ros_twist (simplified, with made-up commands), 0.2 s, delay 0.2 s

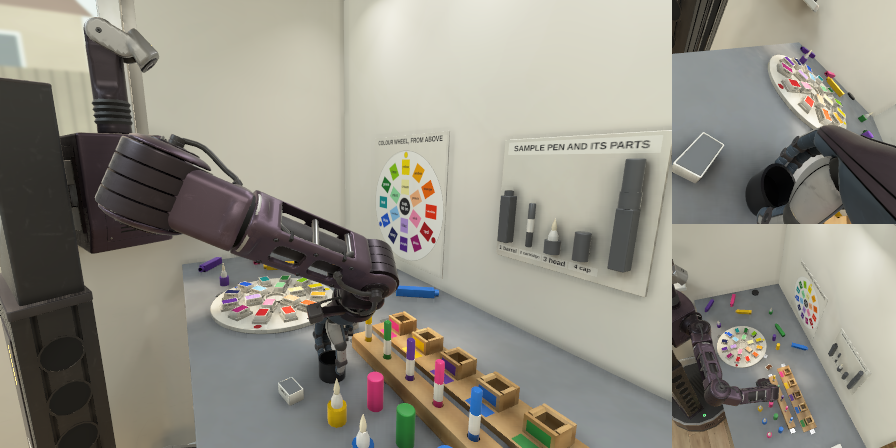R 172 -481 31, 0 0 -100, 39 92 -1, 40, tips 13 12 105, 20 65 106, 5 65 106, -8 34 55, -17 32 50. Base. Camera -195 -814 349, 74 65 -19, 66 -75 -1

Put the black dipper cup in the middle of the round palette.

twist: {linear: {x: 0.019, y: 0.046, z: 0.089}, angular: {x: 0.00, y: 0.00, z: 0.09}}
gripper: {position: 0.023}
thumb: {thumb_x: 0.004, thumb_y: 0.064, thumb_z: -0.010}
index: {index_x: 0.000, index_y: -0.022, index_z: -0.004}
middle: {middle_x: 0.000, middle_y: -0.030, middle_z: -0.008}
ring: {ring_x: 0.000, ring_y: -0.001, ring_z: -0.015}
little: {little_x: -0.001, little_y: 0.000, little_z: -0.010}
cmd_vel: {linear: {x: 0.000, y: 0.000}, angular: {z: 0.00}}
